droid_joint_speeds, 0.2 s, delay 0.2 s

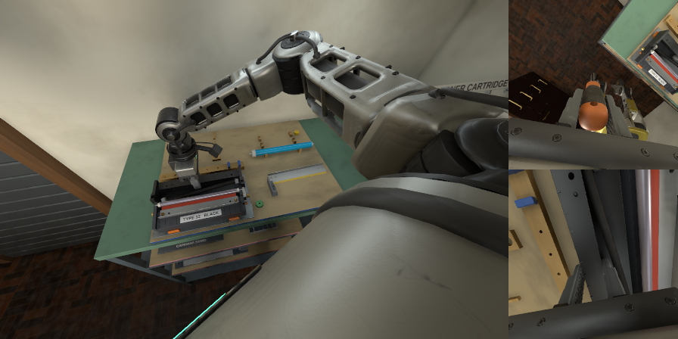R joints 89 24 -112 90 -90 68 0, 456 -91 60, -1 1 -100, -90 43 1, 28. L joints 122 61 -88 115 -62 110 -120, 337 249 370, 0 0 -100, 0 -100 0, 33. Torso joints 473. Base. Head -38 51. Camera 101 -46 500, 50 -38 -78, -61 -79 0

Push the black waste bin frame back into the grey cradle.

[-0.03, -0.02, -0.01, -0.02, -0.02, -0.03, 0.00, 1.00, 0.01, 0.00, 0.00, 0.01, 0.01, 0.00, 0.01, 1.00, 0.000, 0.000, 0.000, 0.00, 0.00, 0.00]
